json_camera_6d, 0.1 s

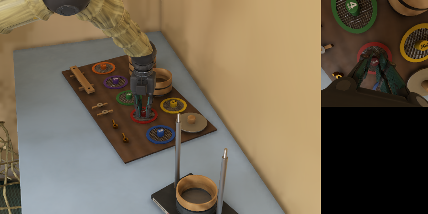R -59 8 1545, -1 81 59, 99 9 -11, 21. Base. Camera 942, 0 -81 -58
{"arm": {"position": [-0.059, 0.008, 1.545], "rotation": [0.141, -0.582, 0.801, 0.990, 0.090, -0.108], "gripper": 0.021}, "base": [0.000, 0.000, 0.000]}

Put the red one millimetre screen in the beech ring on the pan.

{"arm": {"position": [-0.058, -0.004, 1.535], "rotation": [0.141, -0.582, 0.801, 0.990, 0.090, -0.108], "gripper": 0.000}, "base": [0.000, 0.000, 0.000]}
